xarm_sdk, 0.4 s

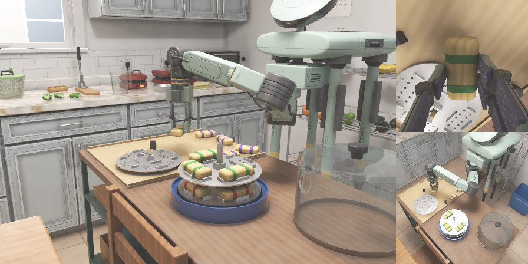R 621 -108 112, 1 -1 -100, -63 78 -1, 39. Base. Camera 1238 951 417, -53 -81 -26, -84 55 0
arm.set_servo_cartesian([621.0, -108.2, 112.4, -179.5, 0.0, -141.3])
arm.set_gripper_position(279)
base.move(0.0, 0.0, 0.0)

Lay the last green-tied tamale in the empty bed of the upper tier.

arm.set_servo_cartesian([627.9, -9.6, 132.5, -179.9, -0.3, -127.7])
arm.set_gripper_position(246)
